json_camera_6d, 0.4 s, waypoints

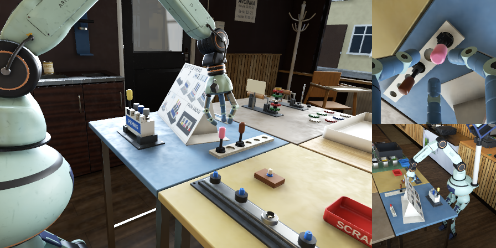R 124 -15 813, 15 97 19, -70 -3 71, 39, tips 0 -27 146, 24 14 146, -24 14 146. Base. Camera 378, 4 -94 -33
{"arm": {"position": [0.124, -0.015, 0.813], "rotation": [-0.698, 0.245, -0.673, -0.699, -0.030, 0.714], "gripper": 0.039, "thumb": [0.000, -0.027, 0.146], "index": [0.024, 0.014, 0.146], "middle": [-0.024, 0.014, 0.146]}, "base": [0.000, 0.000, 0.000]}

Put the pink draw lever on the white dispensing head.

{"arm": {"position": [0.123, 0.017, 0.823], "rotation": [-0.697, 0.245, -0.673, -0.700, -0.029, 0.714], "gripper": 0.040, "thumb": [0.000, -0.027, 0.146], "index": [0.024, 0.014, 0.147], "middle": [-0.025, 0.015, 0.146]}, "base": [0.000, 0.000, 0.000]}
